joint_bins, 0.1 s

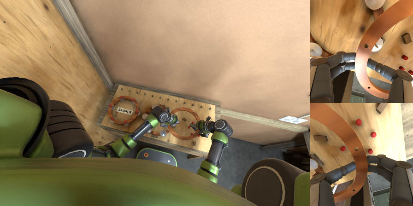R joints 15 -17 110 39 -90 95, 359 -227 84, -1 -1 -100, -32 -95 1, 18, tips 0 -17 128, 12 18 130, -12 17 130. L joints -34 -11 105 26 -62 138, 359 -21 84, 0 -1 -100, 33 -95 1, 18, tips 0 17 128, 12 -18 130, -12 -17 130. Torso joints 816. Base. Camera 92 16 941, 43 11 -90, 24 -97 0

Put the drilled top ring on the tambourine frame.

110 127 129 125 139 142 6 128 128 128 128 128 128 128 128 128 143 123 132 135 121 114 6 128 128 128 128 128 128 128 128 128 128 128 128 128
